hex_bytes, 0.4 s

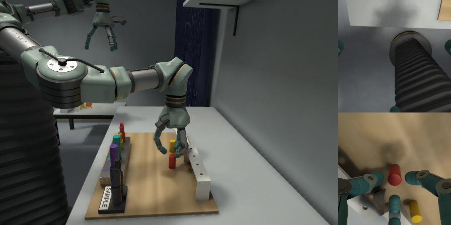R 25 324 570, 0 100 0, -55 0 83, 35, tips 0 -26 146, 22 13 146, -22 13 146. L -301 39 1012, 0 100 0, 61 0 -79, 142, tips 0 82 147, 71 -41 147, -71 -41 147. Base. Camera 400, 1 33 94, 100 -4 0

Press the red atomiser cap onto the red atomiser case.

7F38038E2800800800C04800800800800800800800800800800800800800800800000800800800800800800800800800800800800
